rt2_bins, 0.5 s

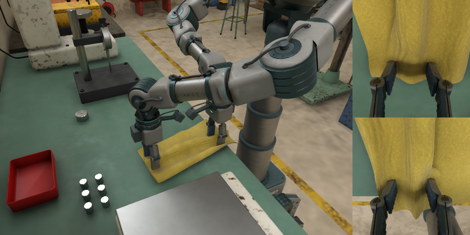R 327 146 17, 1 1 -100, 5 -100 -1, 45. L 545 149 17, 0 -1 -100, -5 100 -1, 46. Base. Camera 688 670 560, -32 -74 -60, -92 40 -1

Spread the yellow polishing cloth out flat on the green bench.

0 128 123 132 128 128 128 115 128 123 132 128 128 128 113 128 128 128
